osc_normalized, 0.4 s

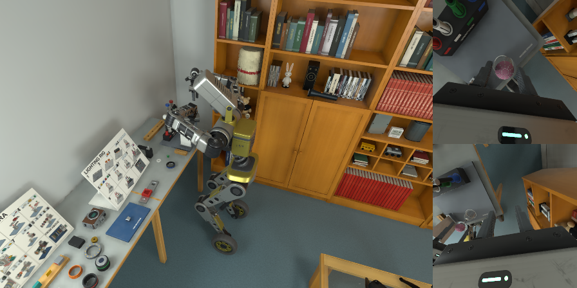R 440 -430 241, 0 0 -100, -11 -99 0, 42. L 375 -202 133, 17 -29 -94, -86 -51 0, 53. Base. Camera -303 1242 1227, 25 -74 -62, -94 -34 3

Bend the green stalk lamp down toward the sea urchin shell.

[0.000, 0.000, 0.000, 0.000, 0.000, 0.000, 0.23, 0.001, 0.007, 0.101, -0.002, 0.000, 0.007, 0.04, 0.000, 0.000, 0.000]
